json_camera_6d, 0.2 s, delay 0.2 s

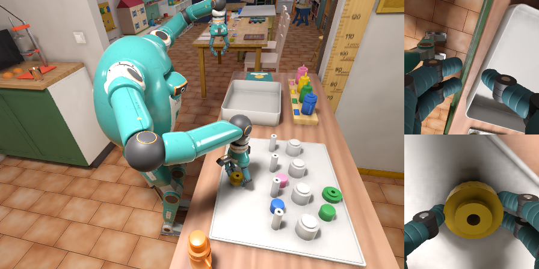R 131 160 808, 7 79 61, -50 -50 71, 47, tips 0 -32 144, 12 33 146, -12 32 146. L 91 -448 1195, 5 79 61, 100 -5 -2, 19, tips 0 19 145, 12 -17 147, -12 -17 147. Base. Camera 1475, -6 -79 -61
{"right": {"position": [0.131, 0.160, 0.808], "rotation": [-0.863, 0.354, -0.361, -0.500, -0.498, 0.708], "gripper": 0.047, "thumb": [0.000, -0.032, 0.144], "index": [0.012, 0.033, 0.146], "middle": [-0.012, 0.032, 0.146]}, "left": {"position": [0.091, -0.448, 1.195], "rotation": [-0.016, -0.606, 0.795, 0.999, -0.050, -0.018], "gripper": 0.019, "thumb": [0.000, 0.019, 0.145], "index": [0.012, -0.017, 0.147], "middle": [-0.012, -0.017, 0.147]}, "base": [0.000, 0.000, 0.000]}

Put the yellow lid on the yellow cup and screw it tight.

{"right": {"position": [0.127, 0.109, 0.769], "rotation": [-0.863, 0.354, -0.361, -0.501, -0.498, 0.708], "gripper": 0.032, "thumb": [0.000, 0.006, 0.128], "index": [0.012, 0.001, 0.136], "middle": [-0.012, 0.000, 0.136]}, "left": {"position": [0.091, -0.448, 1.195], "rotation": [-0.016, -0.606, 0.795, 0.999, -0.050, -0.018], "gripper": 0.018, "thumb": [0.000, 0.019, 0.145], "index": [0.012, -0.017, 0.147], "middle": [-0.012, -0.016, 0.147]}, "base": [0.000, 0.000, 0.000]}
